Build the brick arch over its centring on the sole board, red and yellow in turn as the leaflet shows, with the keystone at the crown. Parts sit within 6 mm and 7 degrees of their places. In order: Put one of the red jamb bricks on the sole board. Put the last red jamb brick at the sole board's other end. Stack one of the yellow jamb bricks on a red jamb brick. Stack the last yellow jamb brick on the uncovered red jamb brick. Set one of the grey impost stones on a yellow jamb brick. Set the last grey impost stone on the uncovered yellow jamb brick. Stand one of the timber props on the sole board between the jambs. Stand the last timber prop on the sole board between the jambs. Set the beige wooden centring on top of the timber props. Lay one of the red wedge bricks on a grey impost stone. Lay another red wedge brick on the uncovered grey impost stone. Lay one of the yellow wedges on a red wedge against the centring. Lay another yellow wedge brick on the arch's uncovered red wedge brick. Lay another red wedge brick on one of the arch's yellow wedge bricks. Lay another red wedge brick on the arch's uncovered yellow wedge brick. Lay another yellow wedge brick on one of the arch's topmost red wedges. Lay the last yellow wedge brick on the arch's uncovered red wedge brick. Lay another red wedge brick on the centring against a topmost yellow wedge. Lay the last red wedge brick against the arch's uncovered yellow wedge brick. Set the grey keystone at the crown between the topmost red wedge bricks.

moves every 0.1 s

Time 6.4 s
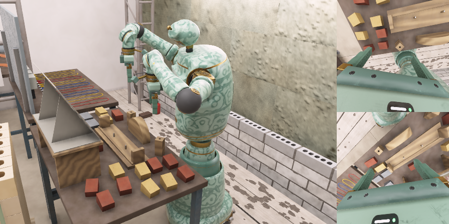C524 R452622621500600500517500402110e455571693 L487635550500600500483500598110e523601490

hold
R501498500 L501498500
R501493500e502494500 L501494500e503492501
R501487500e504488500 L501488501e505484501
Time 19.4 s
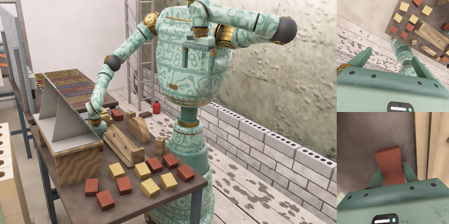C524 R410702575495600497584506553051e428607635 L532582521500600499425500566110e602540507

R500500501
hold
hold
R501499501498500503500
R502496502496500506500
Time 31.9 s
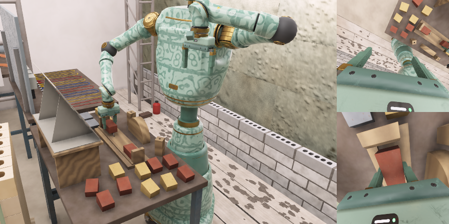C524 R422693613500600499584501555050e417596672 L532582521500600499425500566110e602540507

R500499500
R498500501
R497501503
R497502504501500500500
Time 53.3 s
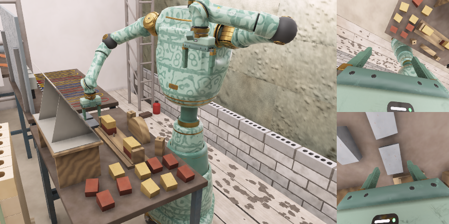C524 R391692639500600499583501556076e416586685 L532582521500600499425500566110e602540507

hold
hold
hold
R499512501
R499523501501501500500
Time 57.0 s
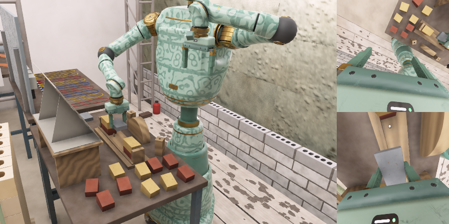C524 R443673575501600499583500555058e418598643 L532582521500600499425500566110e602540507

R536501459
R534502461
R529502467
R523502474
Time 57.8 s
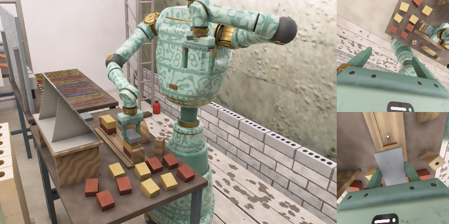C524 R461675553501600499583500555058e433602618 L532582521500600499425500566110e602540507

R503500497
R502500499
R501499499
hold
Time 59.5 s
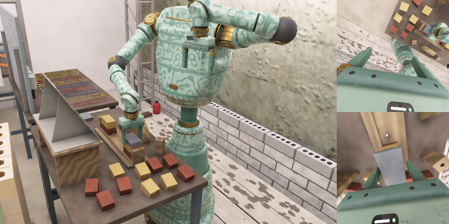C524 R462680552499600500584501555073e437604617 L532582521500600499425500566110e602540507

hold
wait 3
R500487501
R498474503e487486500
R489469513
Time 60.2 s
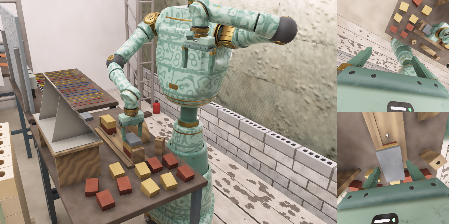C524 R461674553499600499584501555073e434601617 L532582521500600499425500566110e602540507

R480473525
R471483536
R466493542501499500500
R464499545
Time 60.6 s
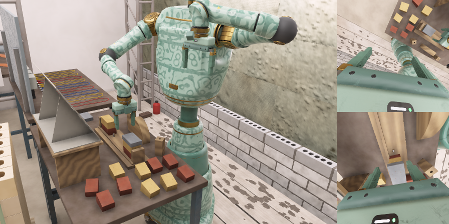C524 R450667567499600499583501555073e421596631 L532582521500600499425500566110e602540507

R465502545501499499500
R465504545
R464505545500499500503
R464505544
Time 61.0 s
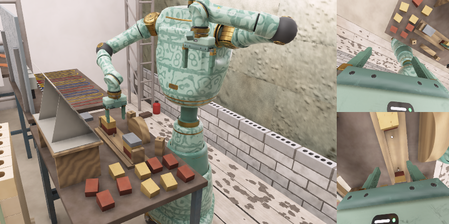C524 R435668586499600499583501556075e414593653 L532582521500600499425500566110e602540507

R465506543501499500500
R465507544
R466508543500499500500
R465509543
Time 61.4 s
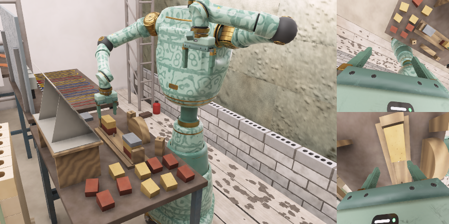C524 R420671605500600499582501558076e412587671 L532582521500600499425500566110e602540507

R466509543
R466510543
R465511543500499500500
R465513542
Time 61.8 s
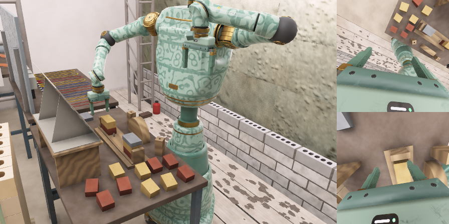C524 R406676624500600499581501558076e414582685 L532582521500600499425500566110e602540507

R466514542
R466515542
R467516541
R467517540
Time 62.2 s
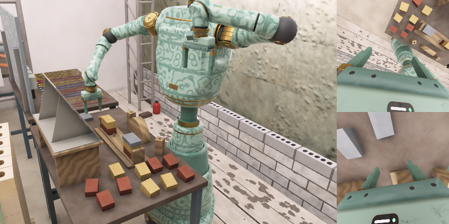C524 R391682643500600499581501559076e416579691 L532582521500600499425500566110e602540507

R466518540500499500500
R469517537
R474514532
R480511525
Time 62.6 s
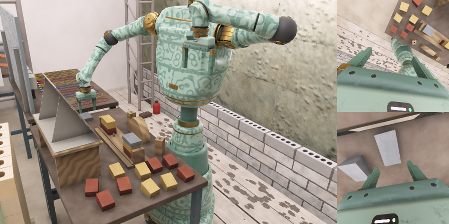C524 R378690659500600499580500559076e417583691 L532582521500600499425500566110e602540507

R487507516
R493504509
R496502505
hold
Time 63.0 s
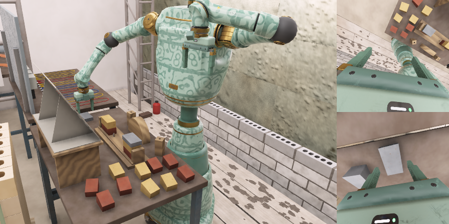C524 R374692664500600499580500559076e417585690 L532582521500600499425500566110e602540507

hold
hold
R499511501
R497523501500500501500
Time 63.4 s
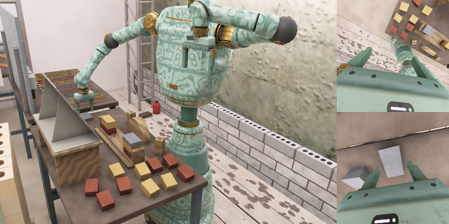C524 R374696665500600500580500559076e418587689 L532582521500600499425500566110e602540507

R498525500
R499521500
R500514501
R500508500500500500476
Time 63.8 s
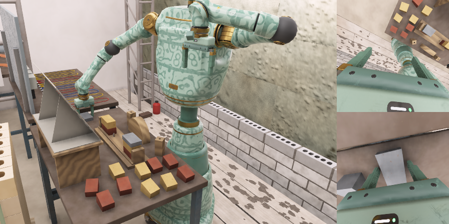C524 R373703665499600499580501559074e420595683 L532582521500600499425500566110e602540507

R500504500
hold
R500502500
hold
R500502500500499501493
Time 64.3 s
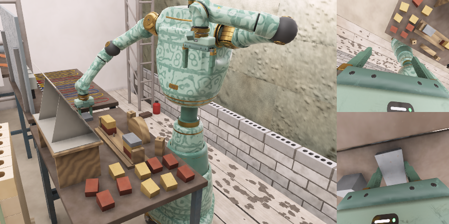C524 R373704665499600499580501559058e420596682 L532582521500600499425500566110e602540507

hold
hold
R500492500e495489506
R502480499e492477514
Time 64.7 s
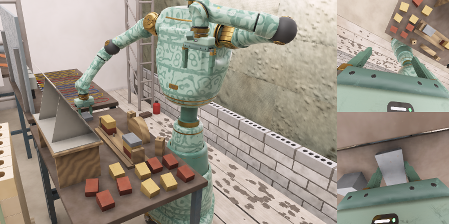C524 R373702664498600500580501560058e419594683 L532582521500600499425500566110e602540507

R507467495
R514460488500501499500
R523463478
R530470470500501499500
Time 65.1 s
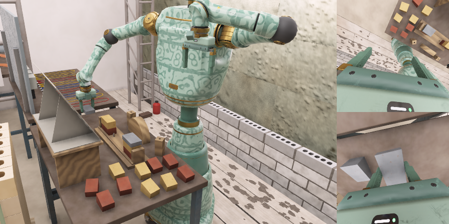C524 R381687657499600500580501559058e417581692 L532582521500600499425500566110e602540507

R534476466
R535477464499501500500
R536479464499502500500
R537481463
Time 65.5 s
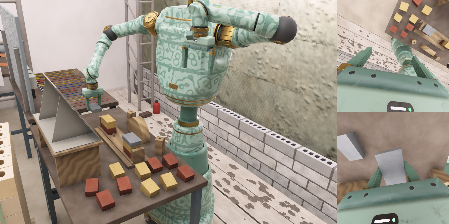C524 R395678642499600499582502558058e416576694 L532582521500600499425500566110e602540507

R537485462500501499500
R537488462
R536494464500501499500
R533498466500501500500
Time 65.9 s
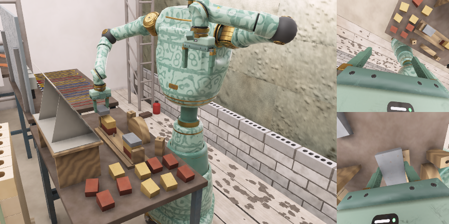C524 R410674626499600499583501556058e415580688 L532582521500600499425500566110e602540507

R527501473500501500500
R520503480e497509482
R515503485e498507486
R510501489
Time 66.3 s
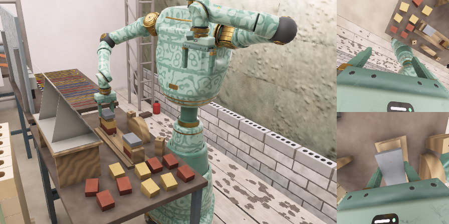C524 R418676617499600500583501556058e414585680 L532582521500600499425500566110e602540507

R507501493
R505500496
R503500498
R502499499
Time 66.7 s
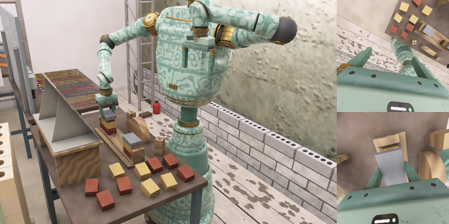C524 R420676615499600499583501556058e414587678 L532582521500600499425500566110e602540507

R501499499500501500500
R501499500
hold
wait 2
R499500501
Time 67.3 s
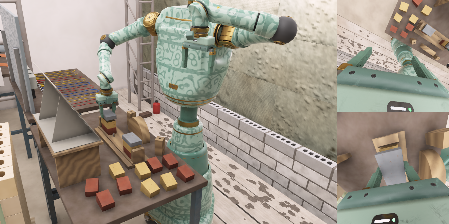C524 R420677615499600499583501555058e414587678 L532582521500600499425500566110e602540507

R499502502
R499503502
R499503502
R499503501
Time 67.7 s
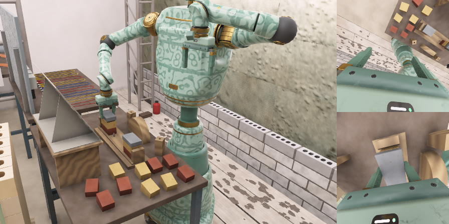C524 R420678616499600500583501555058e414587678 L532582521500600499425500566110e602540507

R500503501
R500502500
R500502500499500500515
hold
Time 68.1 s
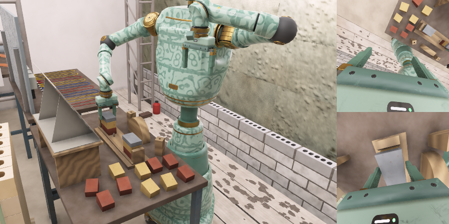C524 R420680616499600499583501555073e414588678 L532582521500600499425500566110e602540507

hold
R500501500
hold
hold
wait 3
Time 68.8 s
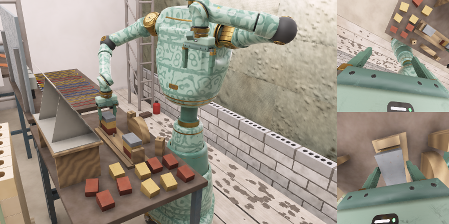C524 R419680616499600499583501555073e414588678 L532582521500600499425500566110e602540507

R501488501
R502477502
R507474508501499500500
R516478516501498499485
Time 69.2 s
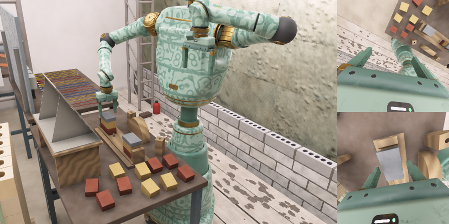C524 R421672617499600499583501556073e414584681 L532582521500600499425500566110e602540507

R526487525500497499500
R535497533500497500500
R539505537501497500500
R538511537501496499500
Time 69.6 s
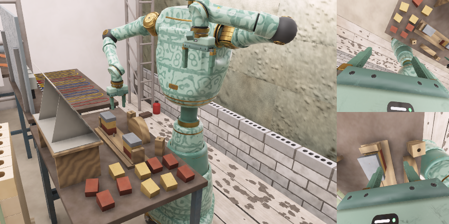C524 R435670630499600499581501559058e416581690 L532582521500600499425500566110e602540507

R534515533500496499500
R529517528500497499500
R520514520500498500500
R513511513500498500500
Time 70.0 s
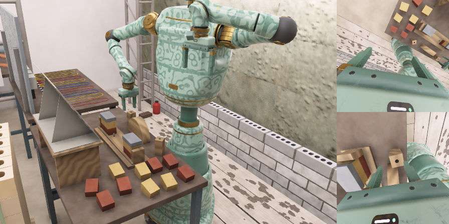C524 R447677641500600500578500563058e419582695 L532582521500600499425500566110e602540507

R507507507
R503504503
R501502501
hold
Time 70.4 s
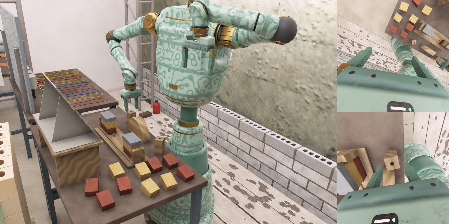C524 R449679643500600500577500564058e420583695 L532582521500600499425500566110e602540507

hold
hold
R500509500
R500518501
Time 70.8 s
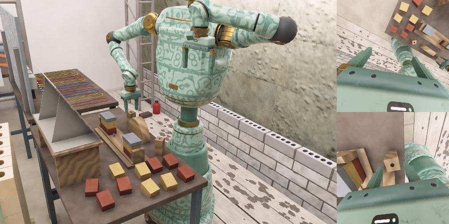C524 R449682643500600500577500564058e420584695 L532582521500600499425500566110e602540507

R500523501
R500523500
R500520500
R500513500e500507493
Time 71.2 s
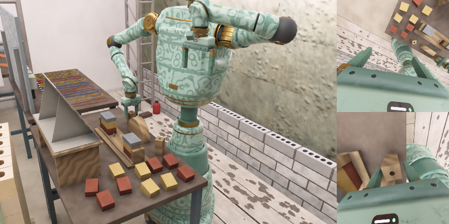C524 R449691644500600500577500564058e421590692 L532582521500600499425500566110e602540507

R500508500
R500505500500500500476
hold
R500501500
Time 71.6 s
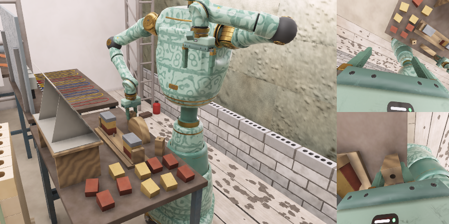C524 R449693643500600500577500564040e421591691 L532582521500600499425500566110e602540507

hold
hold
R500500500500500500493
R500500500500500500504
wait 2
R500489500
R498476498
